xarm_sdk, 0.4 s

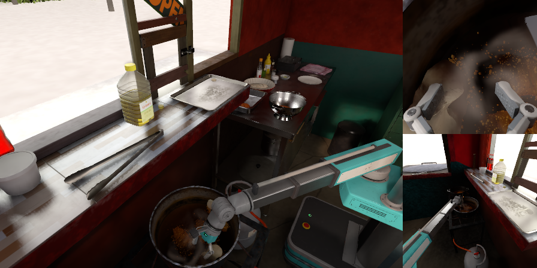R 535 803 771, 16 55 -82, 96 -28 0, 68. Camera 271 1164 1628, 47 -67 -57, -82 -57 0
arm.set_servo_cartesian([535.3, 803.2, 771.3, 180.0, -35.0, 73.9])
arm.set_gripper_position(830)

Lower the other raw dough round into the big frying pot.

arm.set_servo_cartesian([535.7, 803.6, 784.6, 179.6, -41.1, 74.0])
